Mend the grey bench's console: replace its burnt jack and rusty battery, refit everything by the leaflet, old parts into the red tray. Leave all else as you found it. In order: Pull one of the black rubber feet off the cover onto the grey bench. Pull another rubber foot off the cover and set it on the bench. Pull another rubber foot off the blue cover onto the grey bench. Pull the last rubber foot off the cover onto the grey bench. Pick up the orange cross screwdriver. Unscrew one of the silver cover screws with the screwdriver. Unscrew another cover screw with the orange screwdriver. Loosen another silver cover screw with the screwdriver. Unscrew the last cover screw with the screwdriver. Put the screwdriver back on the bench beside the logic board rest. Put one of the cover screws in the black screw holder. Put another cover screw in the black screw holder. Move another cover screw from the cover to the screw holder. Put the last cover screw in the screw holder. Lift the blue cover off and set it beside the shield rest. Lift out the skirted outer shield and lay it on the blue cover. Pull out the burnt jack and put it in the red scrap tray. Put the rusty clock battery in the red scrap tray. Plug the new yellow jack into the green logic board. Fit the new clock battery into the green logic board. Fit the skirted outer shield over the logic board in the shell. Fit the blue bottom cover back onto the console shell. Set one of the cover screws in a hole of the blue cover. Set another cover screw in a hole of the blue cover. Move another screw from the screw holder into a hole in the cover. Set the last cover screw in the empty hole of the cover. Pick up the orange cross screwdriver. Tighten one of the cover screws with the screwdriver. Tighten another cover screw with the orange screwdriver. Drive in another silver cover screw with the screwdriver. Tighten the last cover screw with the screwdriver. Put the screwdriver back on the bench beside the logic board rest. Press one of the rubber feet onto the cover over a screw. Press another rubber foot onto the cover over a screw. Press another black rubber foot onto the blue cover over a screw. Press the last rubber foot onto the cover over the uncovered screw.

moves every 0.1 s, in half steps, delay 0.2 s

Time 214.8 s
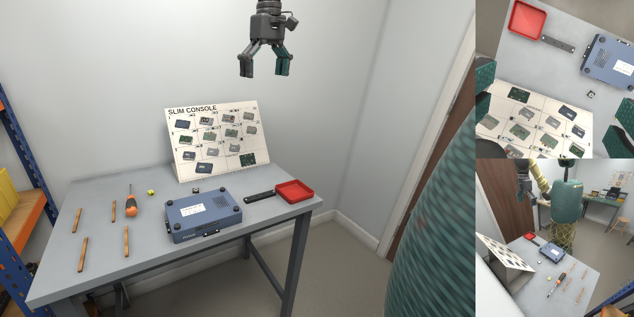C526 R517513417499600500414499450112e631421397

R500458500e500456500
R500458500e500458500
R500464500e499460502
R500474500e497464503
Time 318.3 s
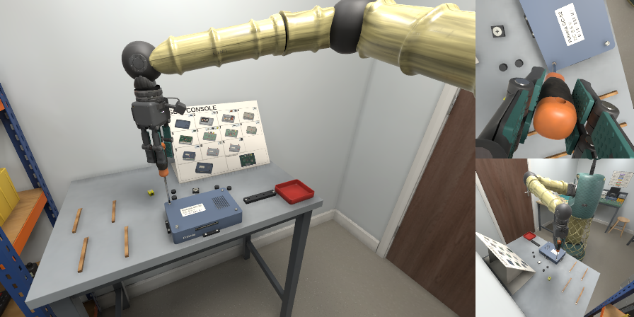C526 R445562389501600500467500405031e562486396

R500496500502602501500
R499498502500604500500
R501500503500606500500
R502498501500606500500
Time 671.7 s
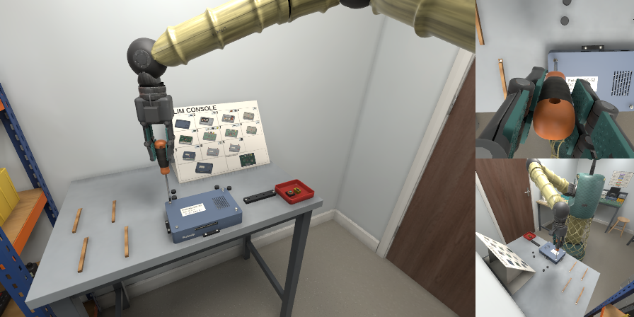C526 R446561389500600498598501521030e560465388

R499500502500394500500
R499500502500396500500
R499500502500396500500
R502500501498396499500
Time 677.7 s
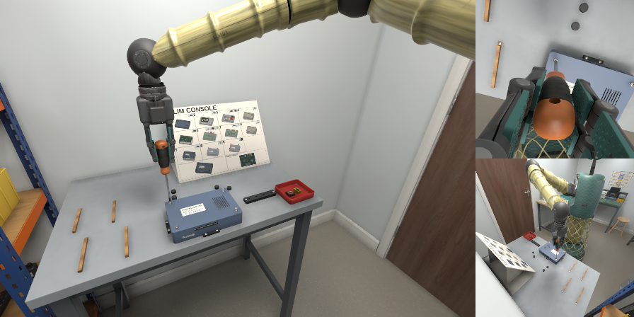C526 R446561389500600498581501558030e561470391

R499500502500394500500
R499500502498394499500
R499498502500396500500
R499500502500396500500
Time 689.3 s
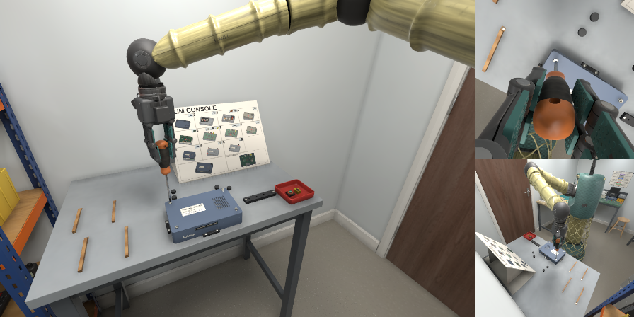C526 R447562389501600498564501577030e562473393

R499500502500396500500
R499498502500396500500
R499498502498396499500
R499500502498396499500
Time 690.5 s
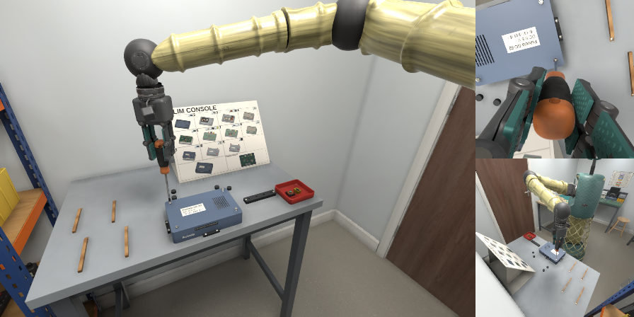C526 R445561390500600502400501492030e563485397

R497500496500394500500
R500508496501396498500
R500514496501400498500
R499512497500458500500
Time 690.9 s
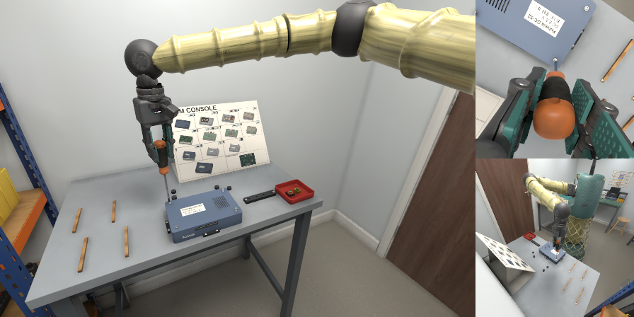C526 R445562390499600502434501425030e564489398

R500508500500540500500e497506501
R501508503499590502500
R501508503499604502500
R502508501500606500500
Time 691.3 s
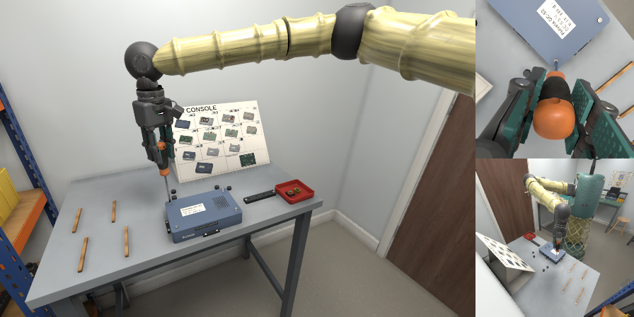C526 R445563390500600502427501432030e564489398

R502508501500606500500
R502508501500608500500
R503508499500608500500
R503508499500606500500
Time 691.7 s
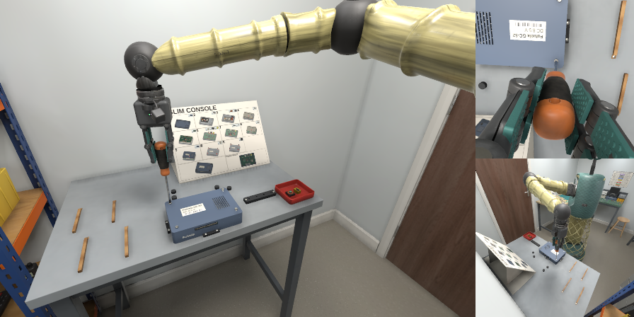C526 R446563391501600502400501503030e563486397

R503508499500606500500e501494498
R503508499502606501500
R501508498502608501500
R501508498500608500500
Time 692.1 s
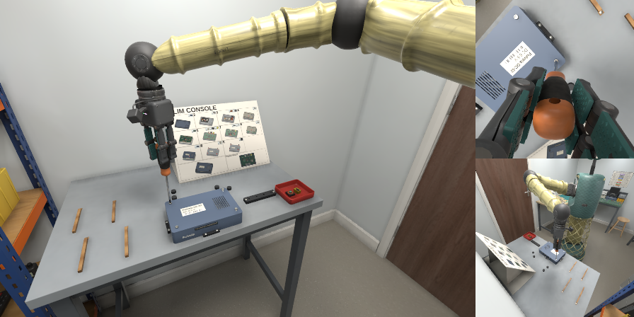C526 R446563390502600501430501572030e563483396

R502508496502606501500
R502508496502606501500
R501508498502608501500
R499508497500608500500
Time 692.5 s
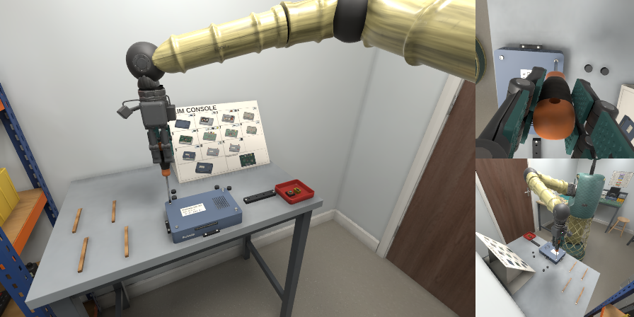C526 R447563390501600499500501600030e562479395

R499508497500608500500
R499508497502606501500
R499508497502606501500e497484494
R496508498501606498500
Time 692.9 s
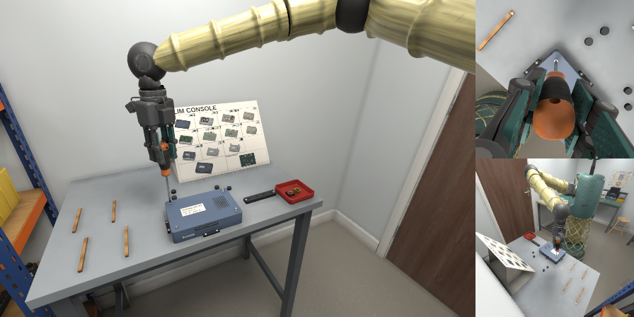C526 R447563389500600498564501577030e562476393

R496508498501608498500
R496508498503608499500
R498508499502608501500
R497508501500606500500
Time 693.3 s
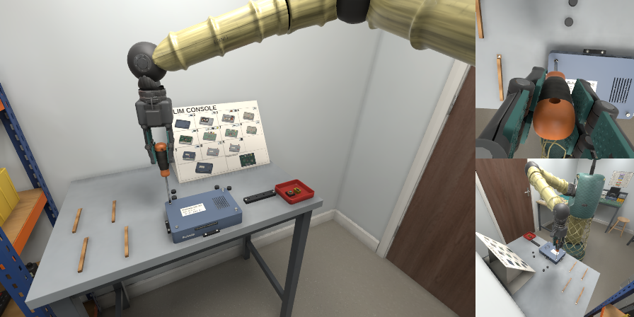C526 R446563389499600499600501501030e560469391

R497508501501606498500
R498508499501590498500
R500508500503552499500
hold
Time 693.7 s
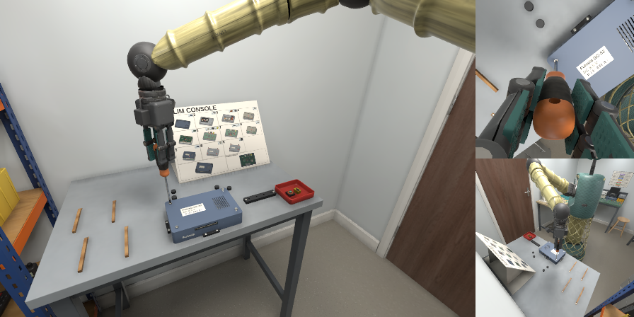C526 R445563389498600499575501434030e558463387

hold
R502498501498480499500
R503490499500456500500
R503488499500428500500
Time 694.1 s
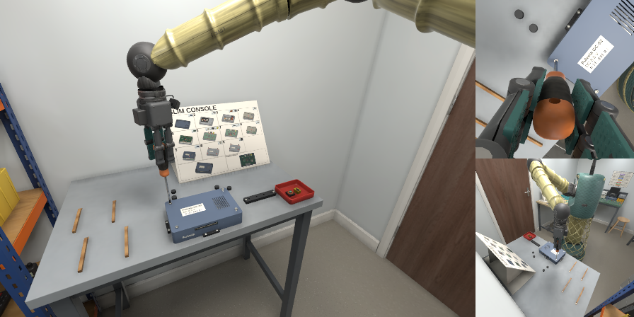C526 R445563389498600499574501433030e559463387

R502492496501408498500
R501500498498398499500
R502502501498396499500
R504500502500396500500
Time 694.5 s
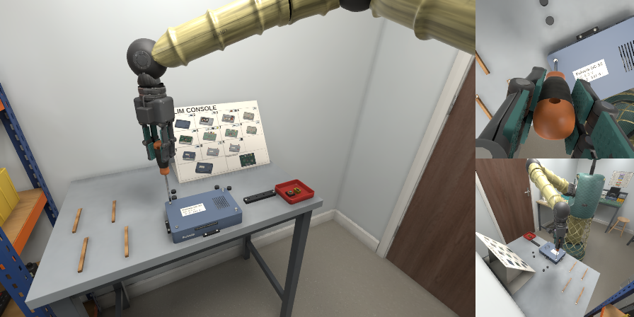C526 R446562389499600498599501490030e560468390

R503498499500396500500
R503498499500394500500
R502500501500396500500e506534514
R501500503500396500500
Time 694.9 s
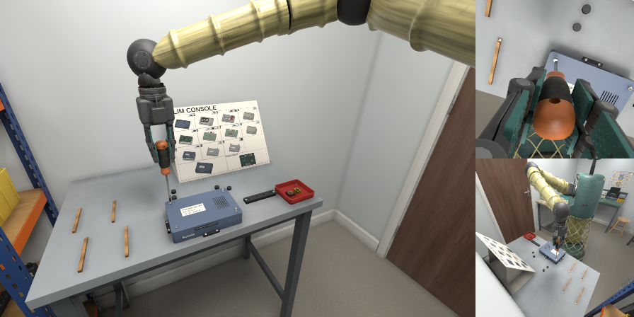C526 R447562389500600498578501563030e562473393

R501500503498396499500
R499498502498396499500
R497500501500394500500
R499500502500394500500
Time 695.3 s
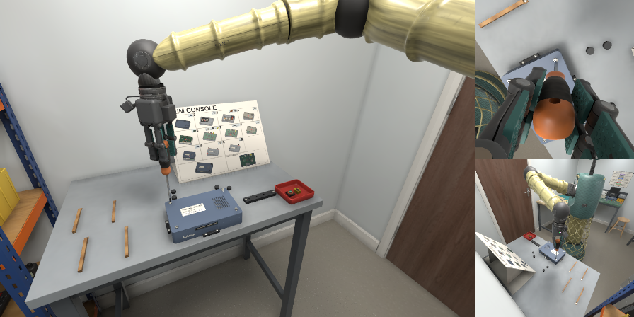C526 R447562390502600499511501599030e563479395

R499498502500396500500
R497498501500396500500
R497500501500396500500
R496500498498396499500
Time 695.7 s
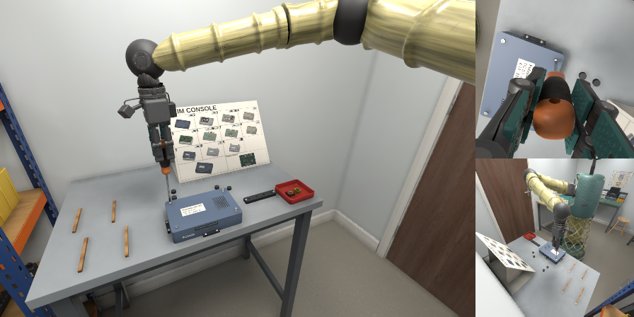C526 R446562391501600501437500578030e563482396

R496498500500396500500
R496500500500396500500
R496498498500396500500
R497498496501394498500e502520505
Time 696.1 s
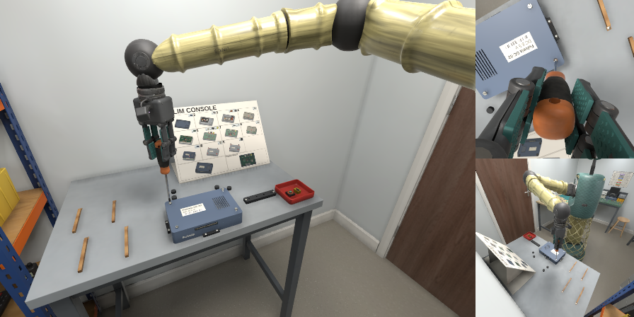C526 R446562391501600501401500512030e563485397

R497500496501394498500
R497504496500396500500
R497508496500396500500
R500512496498400499500
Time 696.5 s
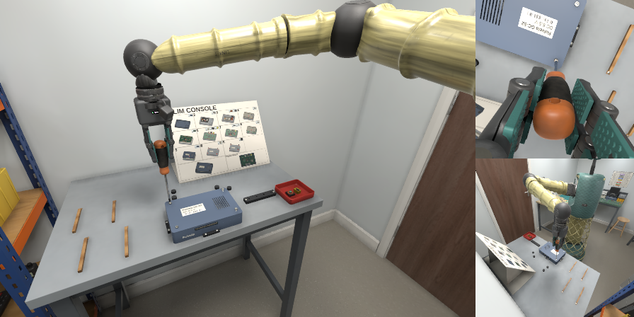C526 R445562390500600502421501438030e564489398

R499512497498458499500
R500508500499540502500
R502508501499590502500
R502508501500606500500e496498498
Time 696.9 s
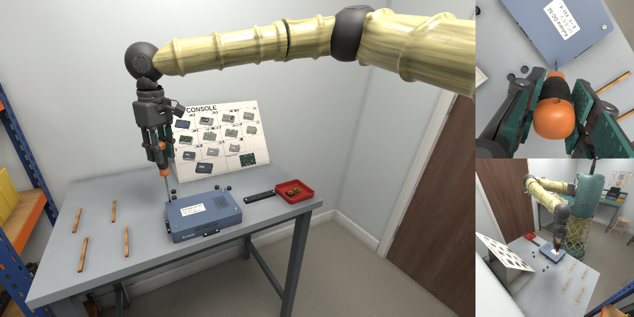C526 R445563390499600502441501419030e564490398

R502508501500606500500e496496498
R502508501500606500500e499492497
R502508501499608502500
R502508501500608500500
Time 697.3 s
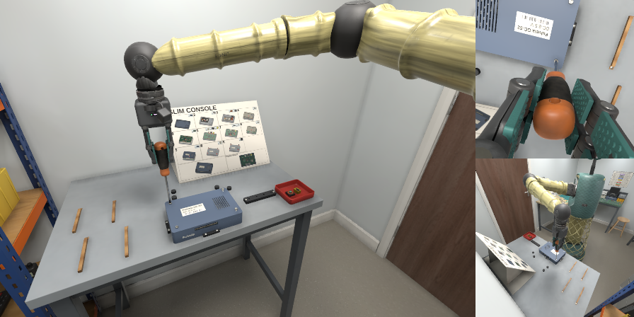C526 R445563390501600502401501483030e563488397

R503508499500606500500
R503508499502606501500
R504508497502606501500
R503508499500608500500
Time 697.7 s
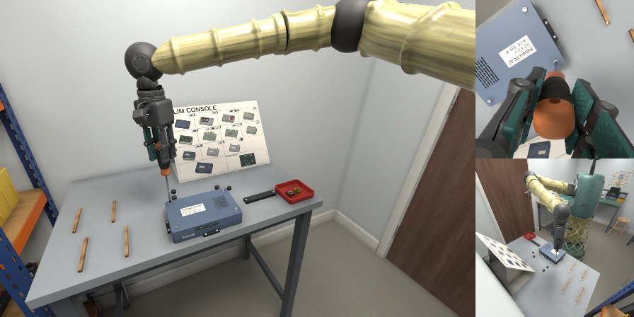C526 R446563390502600501418501557030e563485396

R501508498500608500500
R502508496500608500500e499490497
R502508496502606501500e499490497
R500508496502606501500
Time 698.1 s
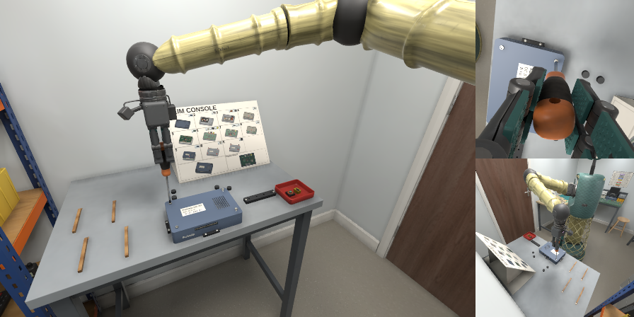C526 R447563390502600499482501598030e563481395

R499508497500606500500
R499508497500608500500
R499508497500608500500
R499508497502606501500
